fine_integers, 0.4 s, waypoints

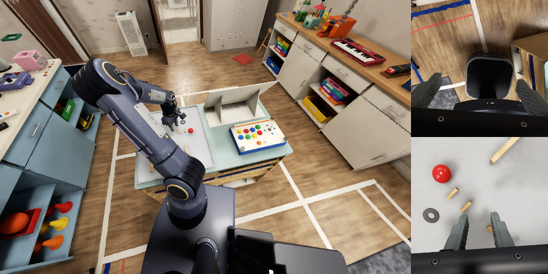R 222 -550 99, -1 0 -100, 32 95 0, 32. L 425 131 376, 0 0 -100, 0 -100 0, 110. Base. Head -83 57. Camera -19 -71 754, 6 -55 -83, -99 -12 0
22218,-54969,9872,-5019,-30963,46,3246,42545,13110,37625,-31403,-1,25,11000,0,0,0,-14511,9863

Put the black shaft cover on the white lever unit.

35301,-53327,9713,-5012,-31010,2,3246,42554,13130,37617,-31408,-1,37,11000,2,1,-1,-14488,9864
